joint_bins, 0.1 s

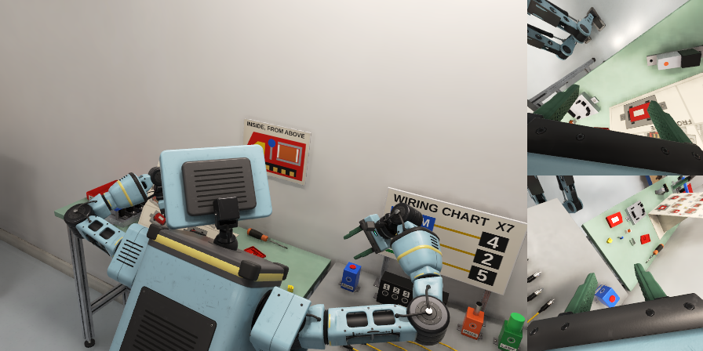R joints 151 69 -91 99 -40 88 60, 451 -284 260, 0 67 -74, 33 70 63, 60. L joints 80 90 -25 117 117 -101 -15, 370 407 133, 0 -32 -95, 75 63 -21, 110. Torso joints 336. Base. Camera -698 -559 979, 81 44 -40, 50 -86 6

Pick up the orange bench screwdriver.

127 128 128 128 128 128 128 140 134 122 123 132 127 128 118 255 129 128 128 128
